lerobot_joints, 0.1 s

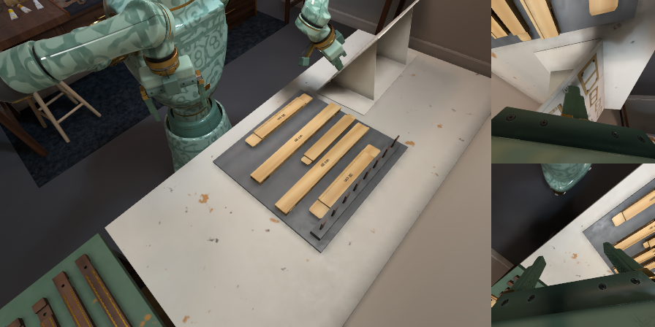R joints 140 55 -102 121 -103 117 -130, 423 -236 230, 1 0 -100, 42 91 0, 110. L joints 133 36 -124 109 -135 107 -82, 558 278 126, 28 48 -83, -90 44 -4, 0. Torso joints 207. Base. Camera 908 -445 688, -44 36 -82, 71 70 -7
{"right_j1.pos": 140.3, "right_j2.pos": 55.3, "right_j3.pos": -101.6, "right_j4.pos": 120.8, "right_j5.pos": -103.4, "right_j6.pos": 117.5, "right_j7.pos": -129.8, "right_grip.pos": 100, "left_j1.pos": 132.6, "left_j2.pos": 36.3, "left_j3.pos": -123.6, "left_j4.pos": 108.8, "left_j5.pos": -134.7, "left_j6.pos": 107.4, "left_j7.pos": -81.7, "left_grip.pos": 0, "t1.pos": 207.2, "forward.pos": 0.0, "left.pos": 0.0, "turn_left.pos": 0.0}

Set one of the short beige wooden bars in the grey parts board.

{"right_j1.pos": 140.3, "right_j2.pos": 55.2, "right_j3.pos": -101.6, "right_j4.pos": 120.6, "right_j5.pos": -103.4, "right_j6.pos": 117.5, "right_j7.pos": -129.9, "right_grip.pos": 100, "left_j1.pos": 130.1, "left_j2.pos": 33.4, "left_j3.pos": -123.1, "left_j4.pos": 99.8, "left_j5.pos": -133.6, "left_j6.pos": 104.4, "left_j7.pos": -85.5, "left_grip.pos": 1, "t1.pos": 206.9, "forward.pos": 0.1, "left.pos": 0.0, "turn_left.pos": 0.0}
